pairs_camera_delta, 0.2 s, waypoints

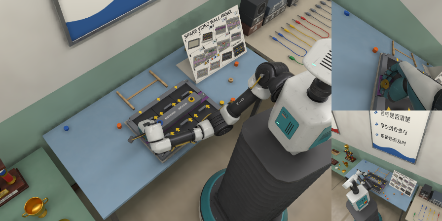R -102 128 1506, 1 57 82, -40 -75 53, 23, tips 14 27 125, 24 65 125, 6 65 125, -10 43 56, -22 41 51. Base. Camera 1367, -1 -57 -82

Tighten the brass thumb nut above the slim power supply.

position x=+1 y=+1 z=+0 rotation rx=-0.2 ry=-15.3 rz=-22.3 grip=+8 thumb thumb_x=+1 thumb_y=-4 thumb_z=+0 index index_x=+0 index_y=+5 index_z=+0 middle middle_x=+0 middle_y=+4 middle_z=+0 ring ring_x=+0 ring_y=-1 ring_z=+2 little little_x=+1 little_y=-2 little_z=+3 | base forward=+0 left=+0 turn_left=+0.0
